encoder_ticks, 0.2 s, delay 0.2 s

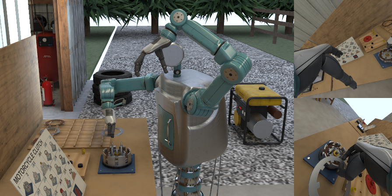R joints 89 33 -79 115 82 -60 4, 420 -4 115, 0 3 -100, 22 98 2, 5, tips 18 32 107, 19 60 108, 7 43 70. L joints 22 130 42 101 -52 93 -145, 325 306 496, 0 0 -100, -100 0 0, 96, tips 15 12 123, 21 -106 124, 4 -106 125. Torso joints 274. Base. Camera 777 1563 776, -31 -91 -28, -95 33 0
3058,2426,1144,3359,2984,1369,2093,5,18,32,107,19,60,108,7,43,70,2298,3526,2526,3198,1451,3109,395,96,15,12,123,21,-106,124,4,-106,125,274,0,0,2048

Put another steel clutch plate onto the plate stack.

3085,2213,1117,3215,2903,1349,2213,0,18,35,105,19,56,107,7,43,70,2298,3525,2526,3199,1451,3109,396,96,15,12,123,21,-106,124,4,-106,125,275,0,0,2048
